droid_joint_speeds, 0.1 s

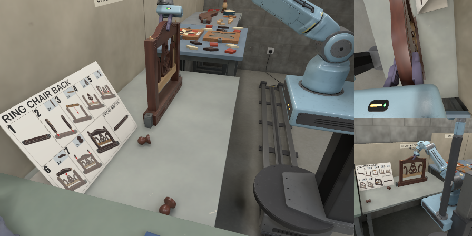R joints -4 56 -30 49 -86 -112 -73, 728 34 350, 0 57 -82, 100 -1 -1, 23. Torso joints 517. Base. Camera 386 1045 573, 22 -82 -53, -96 -27 1

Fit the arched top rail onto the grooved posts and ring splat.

[-0.01, 0.03, -0.01, 0.02, 0.00, 0.04, -0.05, 1.00, 0.000, 0.000, 0.000, 0.00]
